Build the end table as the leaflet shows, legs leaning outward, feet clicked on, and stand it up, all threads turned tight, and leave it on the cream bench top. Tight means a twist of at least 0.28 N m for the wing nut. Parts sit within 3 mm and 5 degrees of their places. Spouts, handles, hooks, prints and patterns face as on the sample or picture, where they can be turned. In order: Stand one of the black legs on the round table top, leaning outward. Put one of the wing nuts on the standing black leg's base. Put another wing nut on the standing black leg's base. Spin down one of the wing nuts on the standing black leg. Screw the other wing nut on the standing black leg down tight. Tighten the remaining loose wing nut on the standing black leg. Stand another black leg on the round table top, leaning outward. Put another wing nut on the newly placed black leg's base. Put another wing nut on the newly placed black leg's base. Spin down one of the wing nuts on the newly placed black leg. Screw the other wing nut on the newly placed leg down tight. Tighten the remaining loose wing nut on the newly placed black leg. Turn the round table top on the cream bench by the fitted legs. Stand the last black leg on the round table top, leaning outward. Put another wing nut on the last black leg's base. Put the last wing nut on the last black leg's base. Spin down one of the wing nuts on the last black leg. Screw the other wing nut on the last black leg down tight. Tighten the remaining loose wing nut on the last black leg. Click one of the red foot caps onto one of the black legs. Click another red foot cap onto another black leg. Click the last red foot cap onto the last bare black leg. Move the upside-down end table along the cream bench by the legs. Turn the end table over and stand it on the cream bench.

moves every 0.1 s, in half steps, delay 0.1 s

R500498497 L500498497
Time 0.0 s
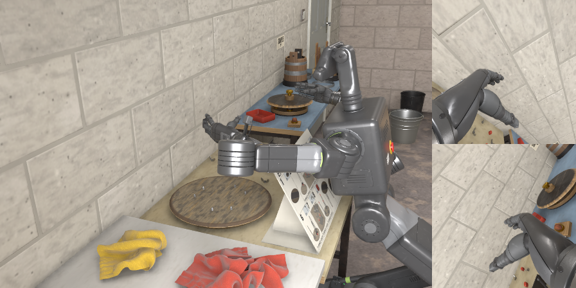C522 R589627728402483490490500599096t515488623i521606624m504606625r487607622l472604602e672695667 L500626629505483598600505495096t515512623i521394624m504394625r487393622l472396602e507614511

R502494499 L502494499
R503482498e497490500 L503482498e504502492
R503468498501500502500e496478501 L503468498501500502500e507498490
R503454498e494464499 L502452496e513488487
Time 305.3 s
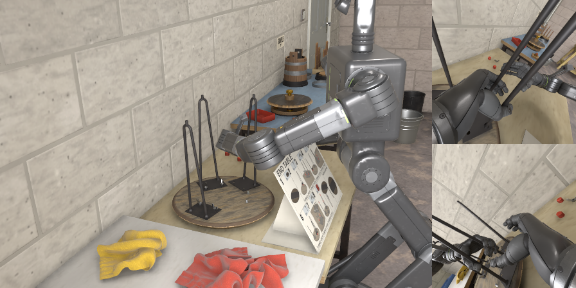C522 R537666666433496426426495567087t515496624i521598625m504598625r487598621l472599605e654648654 L531663645577556531542492410026t515480623i521440622m505439622r488426621l472413609e528619535

L503454466501518502500
L508466452501526502500t502467491i499510498l502506501
L507480444499530502500
L511492443498534501500e496490495
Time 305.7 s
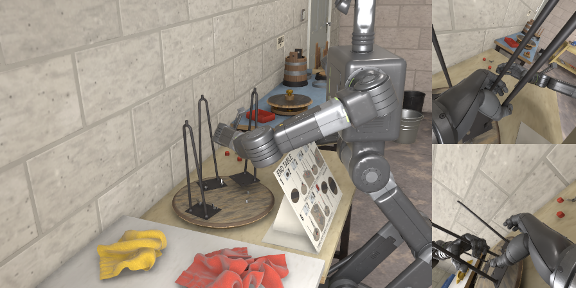C522 R537666666433496426426495567087t515496624i521598625m504598625r487598621l472599605e654648654 L533659637580557520529493405026t515480623i520438623m505439622r488426621l472413609e527617532

L509494444498534501500e496490495
L509494444501534502500e497490497
L511496441501532502500e496492495
L511496441501532502500i500512497m500503499l503505501e496490495
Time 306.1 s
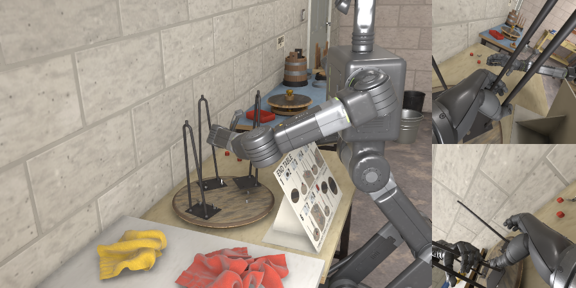C522 R537666666433496426426495567087t515496624i521598625m504598625r487598621l472599605e654648654 L535659626583556502508493401026t515480623i520438623m505439622r488426621l472413609e526616531

L511496443499532502500e495492497
L512494445499534502500e496490499
L512496445499534502500e496490499
L512494451501530502500e497490497
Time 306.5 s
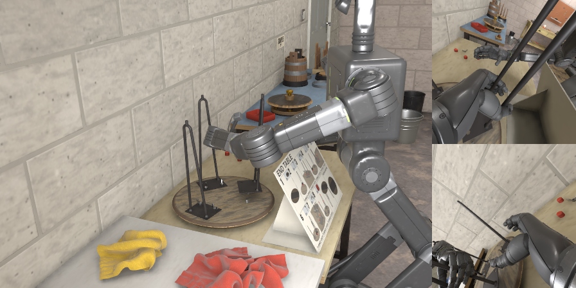C522 R537666666433496426426495567087t515496624i521598625m504598625r487598621l472599605e654648654 L538659615581556484486492401026t514480623i520438623m505440622r488426621l472412609e526615530

L509496458501524502500e497490497
L506494469501518502500e497492497
L504496476499512502500e498492499
Le498496499
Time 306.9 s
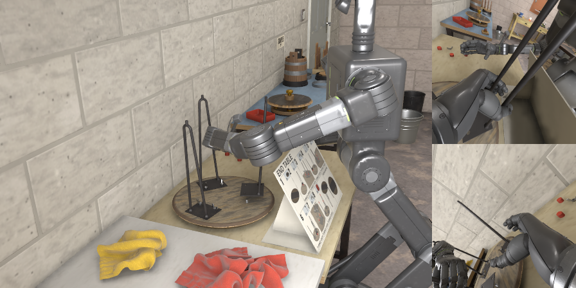C522 R537666666433496426426495567087t515496624i521598625m504598625r487598621l472599605e654648654 L539659608579556474474492404026t514480623i520438623m505440622r488426621l473412609e526614530

L498494494501504504500
hold
hold
Lt503468491r500508499l502504501
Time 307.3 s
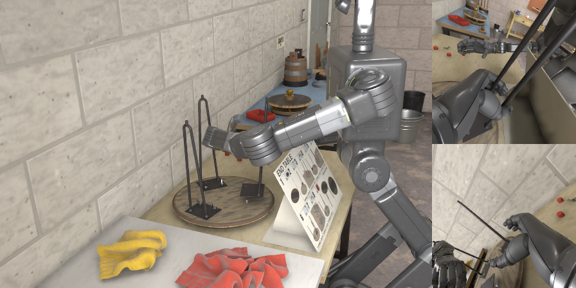C522 R537666666433496426426495567087t515496624i521598625m504598625r487598621l472599605e654648654 L539659607578557473472492404026t514480623i520438623m505440622r488426621l473412609e526614530

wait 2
L501498498501498504500
L503502497
L505506496t504468492i500511498l501503501
L505508496
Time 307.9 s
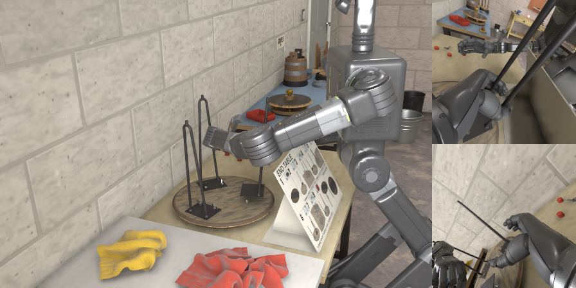C522 R537666666433496426426495567087t515496624i521598625m504598625r487598621l472599605e654648654 L540660607578557473473492404027t514480623i520438623m505440622r488425621l473412609e526614529

L503508497501498502500
L503506497
L501504498i500513496l501502500
L501502498
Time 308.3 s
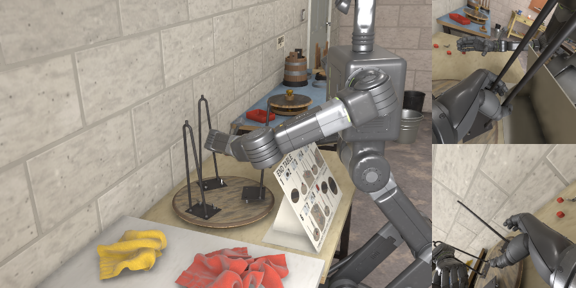C522 R537666666433496426426495567087t515496624i521598625m504598625r487598621l472599605e654648654 L541663607578557474474492404027t515480623i520437623m505440622r488426621l473412609e526616529

hold
Li500510498l501503501
hold
L499494498
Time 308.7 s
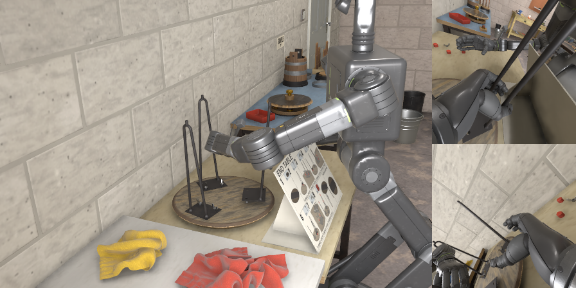C522 R537666666433496426426495567087t515496624i521598625m504598625r487598621l472599605e654648654 L541663606578557474474492404027t515480623i520437623m505440622r488426621l473412609e527616529

hold
hold
hold
L499494498502500501500l500502500
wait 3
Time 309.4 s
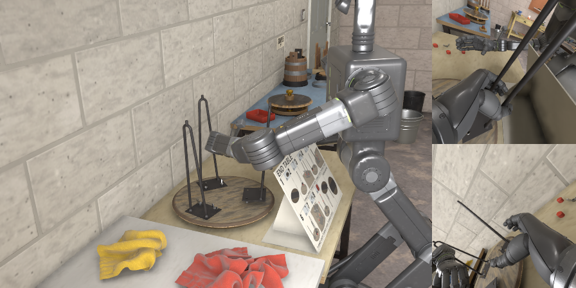C522 R537666666433496426426495567087t515496624i521598625m504598625r487598621l472599605e654648654 L541663606578557474474493404027t515480623i520437623m505440622r488426621l472412609e527616528

L499496498
L499500498
L499502498
L498504501
L498504501
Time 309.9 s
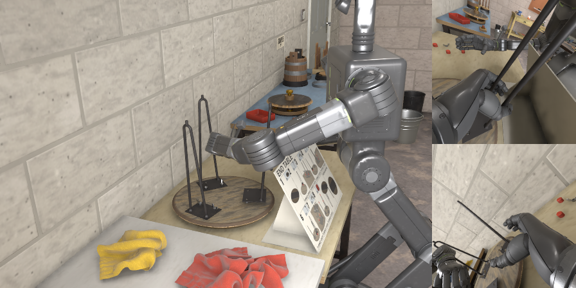C522 R537666666433496426426495567087t515496624i521598625m504598625r487598621l472599605e654648654 L541664606578557475474493404027t515480623i520437623m505440622r488426621l472412609e527617528

L498506501
L498506499
L498506499
L498506499
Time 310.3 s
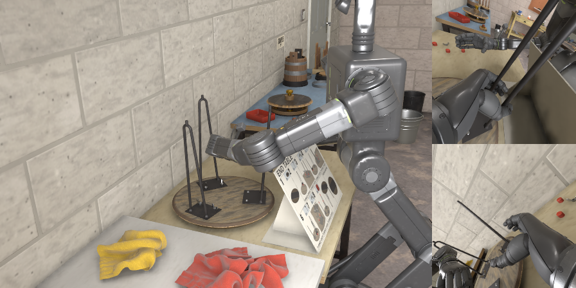C522 R537666666433496426426495567087t515496624i521598625m504598625r487598621l472599605e654648654 L541667606578557474474493404027t515480623i520437623m505440622r488426621l472412609e528618529

L499504498e497498505
L499502498r500509498l501503501e499498502
L499500498501500504500e497498503
Le498500501
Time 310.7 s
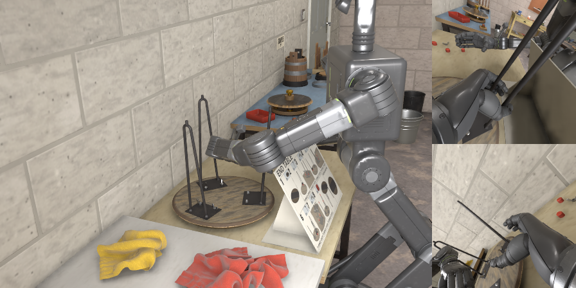C522 R537666666433496426426495567087t515496624i521598625m504598625r487598621l472599605e653648654 L541667606578557475474493404027t516480623i520437623m505440622r488426621l473412609e528618530

L498494499l500501500
hold
hold
hold
hold
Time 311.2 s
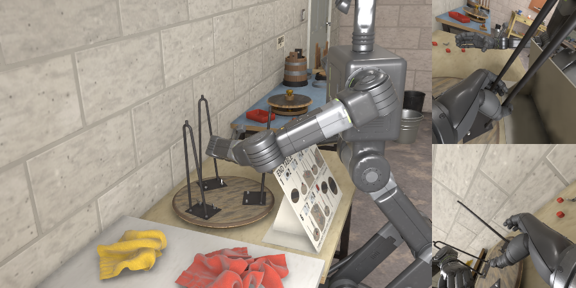C522 R537666666433496426426495567087t515496624i521598625m504598625r487598621l472599605e653648654 L541667606578557475474493404027t515480623i520437623m505440622r488426621l472412609e528618529

hold
Lt502470493r500508498l500502500
L499500498500500500500t501485498i500505499m500501500r500504499l500501500
Lt501500500i500499500m500499500r500500501l500499500
Lt500501500r500499500l501501501
Li500499500m500498500r500499500l501500501
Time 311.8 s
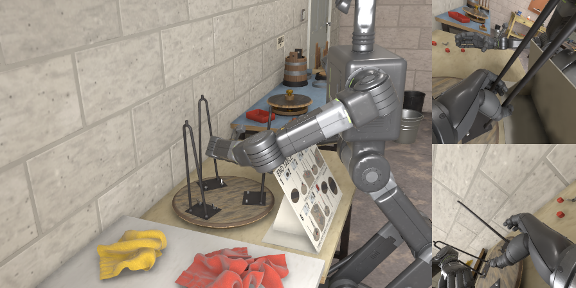C522 R537666666433496426426495567087t515496624i521598625m504598625r487598621l472599605e654648654 L541667607578557475474493404032t515484623i520435624m505439622r488425621l473411609e528619530

Lt500500499i500499500m500498500r500498500
Lt500501500i500497500m500496500r500497500l500496499
Lt500508501i500485501m500484502r500490500l499492497
Lt500517501i501475501m500477503r500486500l499489495
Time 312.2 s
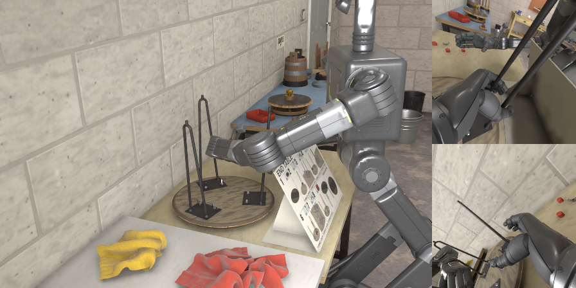C522 R537666666433496426426495567087t515496624i521598625m504598625r487598621l472599605e653648654 L541667606578557475474493404041t515487623i520429624m505432623r488420621l473407608e528618529

Lt500519501i501476501m500476502r500484500l500489495
Lt500514500i500484500m500481501r500488500
Lt500505500i500493500l499494497
Lt500499500
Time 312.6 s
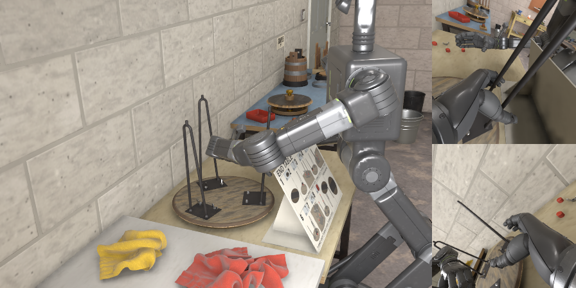C522 R537666666433496426426495567087t515496624i521598625m504598625r487598621l472599605e653648654 L541667606578558475474493404087t515506624i521403625m505404625r487403621l472397603e528618529

Lt500497500l499499500
Ll500502501
hold
Ll500503501
Ll500503502
Ll500504502
hold
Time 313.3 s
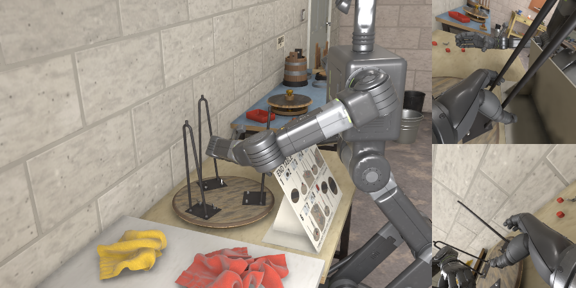C522 R537666666433496426426495567087t515496624i521598625m504598625r487598621l472599605e653648654 L541667606578558475474493404084t515503624i521403625m505404625r487402621l472400605e528618529

L498498499l500501501
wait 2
L496494499
L488490501
L479482506
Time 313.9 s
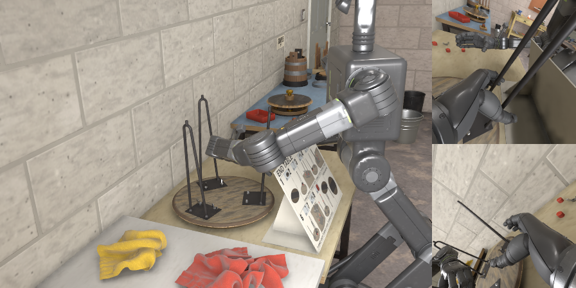C522 R537666666433496426426495567087t515496624i521598625m504598625r487598621l472599605e653648654 L540667607578557475474493404084t515503624i521403625m505404625r487402621l472402606e528618530

L469476508
L458468514
L448464516
L450462514
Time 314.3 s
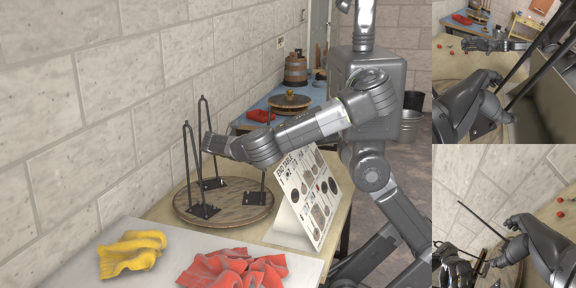C522 R537666666433496426426495567087t515496624i521598625m504598625r487598621l472599605e653648654 L534662609578557475474493404084t515503624i521403625m505404625r487402621l472402606e526615535

L456466512
L469476507
hold
L496496499
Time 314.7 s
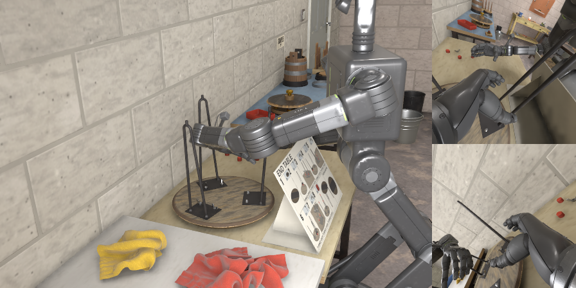C522 R537666666433496426426495567087t515496624i521598625m504598625r487598621l472599605e654648654 L527657611578557475474493404084t515503624i521403625m505404625r487402621l472402606e526612541

hold
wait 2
Lt500501500i499498500m499507499r500502500
Lt500504500i497495500m500530490r500519498l501510503
Lt500507499i495493499m501544472r501545482l504536501
